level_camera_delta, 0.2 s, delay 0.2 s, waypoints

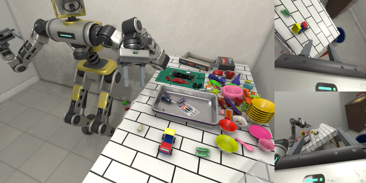R -552 221 652, 77 7 -64, -63 24 -74, 110. L -13 313 475, 4 77 -64, -93 -21 -31, 50. Camera 552, -1 59 81, 100 1 0

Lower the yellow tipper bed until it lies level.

R500500500 L523541503511468489470
